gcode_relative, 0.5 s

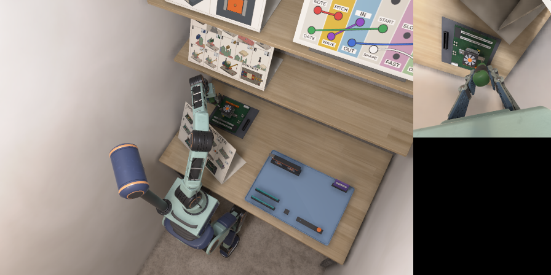R 569 184 207, 23 1 -97, -55 83 -12, 31. Base. Camera -117 -563 1800, 26 37 -89, 52 -83 -19

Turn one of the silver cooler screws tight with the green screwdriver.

G91 G1 X0.1 Y0.7 Z-2.3 A3.4 B0.4 C-13.5 S24.3
